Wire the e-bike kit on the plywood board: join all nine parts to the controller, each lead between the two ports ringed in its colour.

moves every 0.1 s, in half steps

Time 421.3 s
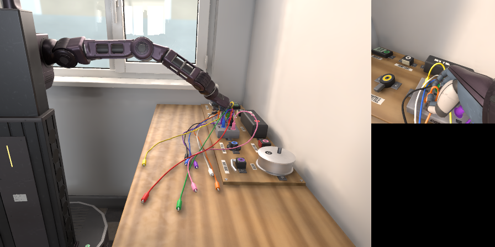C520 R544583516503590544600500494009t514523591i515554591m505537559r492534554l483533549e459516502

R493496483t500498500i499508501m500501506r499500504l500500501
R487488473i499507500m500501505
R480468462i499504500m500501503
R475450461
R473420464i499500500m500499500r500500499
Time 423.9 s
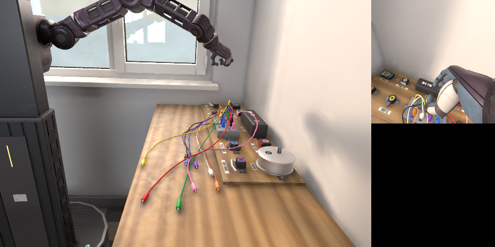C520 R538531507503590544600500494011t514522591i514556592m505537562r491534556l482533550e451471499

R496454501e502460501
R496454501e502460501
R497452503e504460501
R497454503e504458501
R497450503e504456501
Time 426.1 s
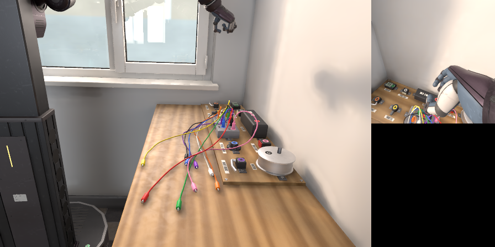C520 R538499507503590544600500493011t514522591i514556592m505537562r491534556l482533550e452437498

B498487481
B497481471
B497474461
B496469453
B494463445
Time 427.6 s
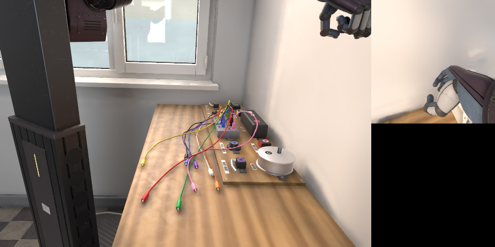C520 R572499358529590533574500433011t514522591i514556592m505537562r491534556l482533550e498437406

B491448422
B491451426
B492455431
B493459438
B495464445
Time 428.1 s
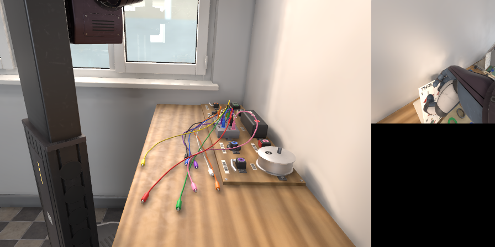C520 R557499300537590524554500416011t514522591i514556592m505537562r491534556l482533550e498437365

B496470455
B497476463
B497481472
B498488482
hold
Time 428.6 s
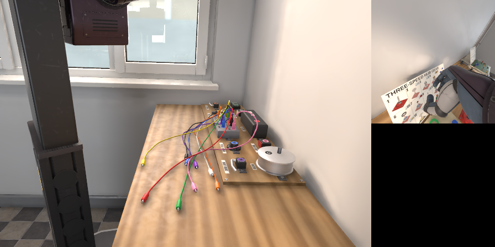C520 R545499275540590519544500410011t514522591i514556592m505537562r491534556l482533550e494437347

hold
hold
hold
hold
hold
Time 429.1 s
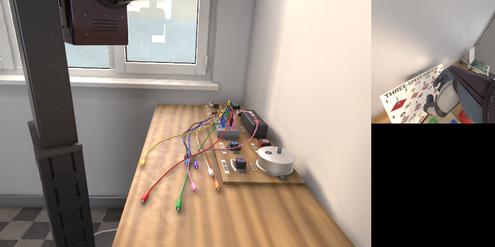C520 R544499275540590519544500410011t514522591i514556592m505537562r491534556l482533550e494437346

hold
hold
hold
R500500506
R501506504499498502500
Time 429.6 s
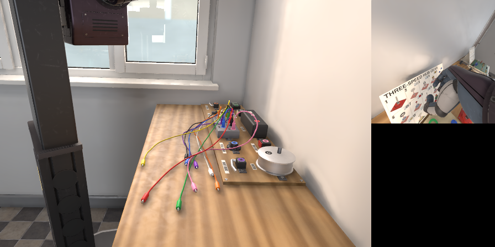C520 R544499275540590519543500410011t514522591i514556592m505537562r491534556l482533550e494437346

R498514506496496505500
R497526510493492508500
R496538513488488511500
R493552517487484515500
R492564520483480520500e512520495
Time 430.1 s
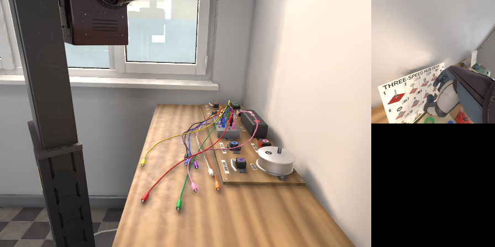C520 R543506276532594516550498414011t514522591i514556592m505537562r491534556l482533550e494439345

R490576526482476526500e516522497
R486586531480472529500e516524497
R482594538479466533500e511524497
R477600547477460539500e512526495
R472604556476456543500e512526495
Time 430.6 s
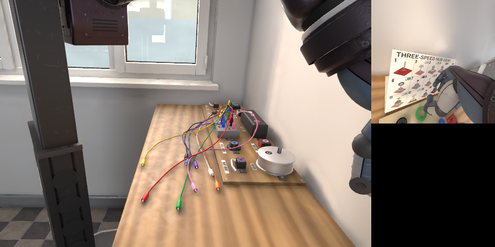C520 R539528283505600504571500429011t514522591i514556592m505537562r491534556l482533550e497443344

R465606565477450547500e514528496
R460608573479444552500e518532497
R455604582483436555500e520534498
R453598590484430558500
R449590597488426559500e521534500
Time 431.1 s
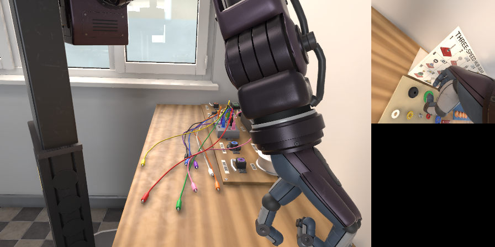C520 R528553299466592480591526468011t514522591i514556592m505537562r491534556l482533550e499450343

R444582604492420560500e522534503
R441570609497416562500e520534502
R440560613499408563500e522534505
R443546610504406560500e518532503
R443534608509402559500e514530502
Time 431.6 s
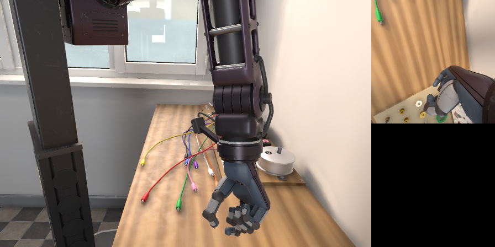C520 R514569323453569445568568527011t514522591i514556592m505537562r491534556l482533550e503458344

R448522607514400557500e512534502
R453514603517400553500
R453508605521404553500
R450504612528410553500
R447498622533416554500
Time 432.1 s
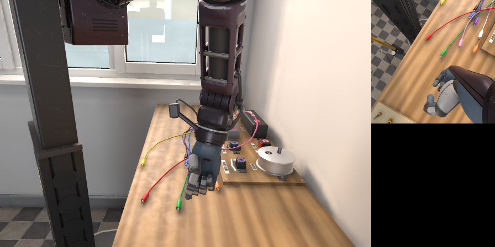C520 R504572345476562425500577564011t514522591i514556592m505537562r491534556l482533550e507465345

R443492629538420554500
R440482624540426552500
R438474617543432551500
R442466604541436549500
R450462587539442544500
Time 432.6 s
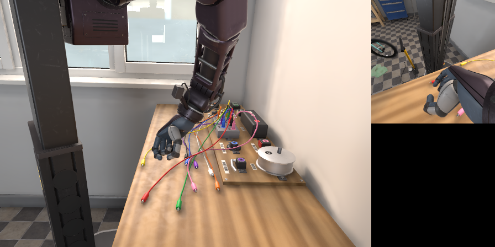C520 R489568376491580440427535558011t514522591i514556592m505537562r491534556l482533550e511476348

R457462570534446538500
R464466554530454532500e516528517
R471470539523464526500e516516516
R480478529517474518500
R488486517511484512500
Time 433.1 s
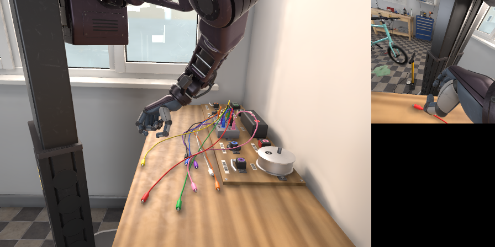C520 R481560389489589456405503531011t514522591i514556592m505537562r491534556l482533550e514482352

R493494508
hold
hold
hold
R499514502
R499534502
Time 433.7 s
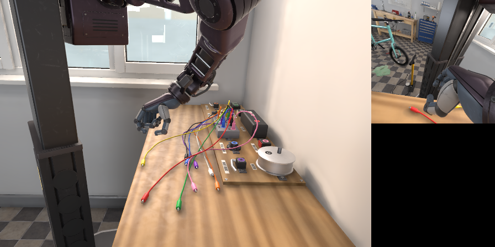C520 R480560390488590458404500528011t514522591i514556592m505537562r491534556l482533550e515483352

R499564502
R499586502
R500602500
R499606502
R499596502
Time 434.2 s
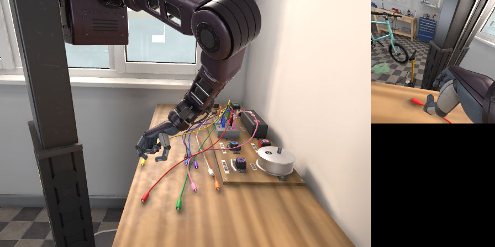C520 R480581390487590458404500529011t514522591i514556592m505537562r491534556l482533550e517497359

R499578502
R500552500
R499530502
R499512502
R499504502
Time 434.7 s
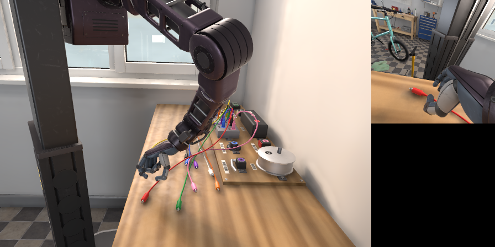C520 R480593390487590458404500529011t514522591i514556592m505537562r491534556l482533550e516505363

R499502502
hold
hold
hold
R496506492
R491514482498496499500
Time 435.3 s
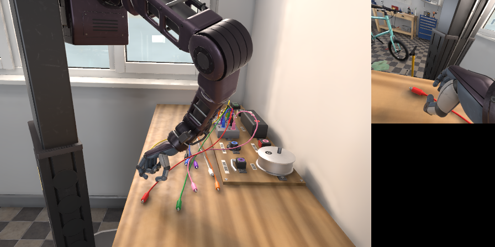C520 R480594390488590458404500529011t514522591i514556592m505537562r491534556l482533550e516505363

R485526468498494499500
R480532462500492500500
R484536466500494500500
R489532476
R495522490500498500500
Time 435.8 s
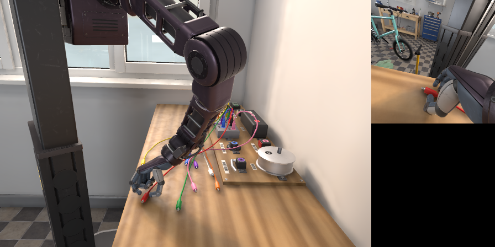C520 R477601382490590457403500524011t514522591i514556592m505537562r491534556l482533550e514508363

R497512497
R500506500
R500504500
hold
hold
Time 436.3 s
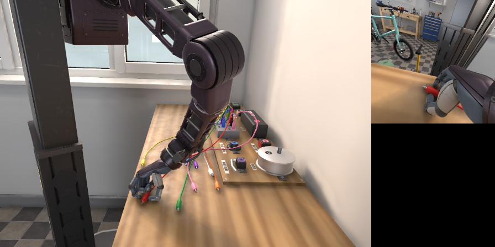C520 R477603381490590457403500524011t514523590i514556591m505537562r491534556l482533550e513509363

hold
R499500502t500504500i500495500
R499498502
hold
Rt500503500i501495500
Ri501495500
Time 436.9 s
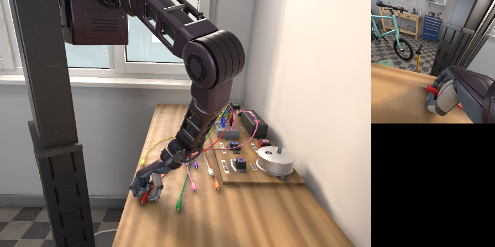C520 R477603381490590457403500524005t514526591i515551592m505537562r491534556l482533550e513509363

Rt500497500i501495500
Rt501503497i501495497r500500499
Rt502516491i503486490m500500498r500500497l500500498
Rt504526483i505480482m500500497
Rt504526482i505479482
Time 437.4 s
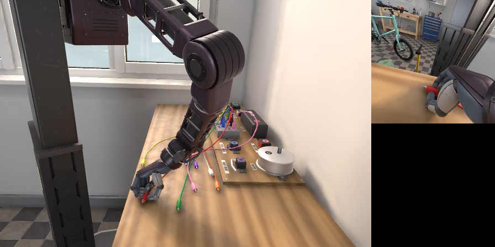C520 R477603381490590457403500524001t515528589i516547590m505537561r491534554l482533548e513509363

Rt504527482i506477481m500500497r500500497l501500498
R499498502
R499492502m500500497l501501498
R499484502i506476480r500500498l500500498
R501468504
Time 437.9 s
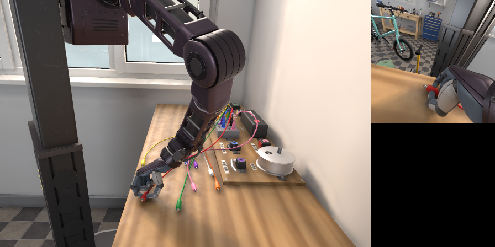C520 R477602381490590457403500524000t515530589i515548591m505537557r491533551l482534546e513508363

R508454509503502497500t504525481m500500498r500500498l500500498
R522436524509506492500
R538426539514508488500m500500498r500501498
R557418560522512484500
R572414577528516477500m500501498l500501499
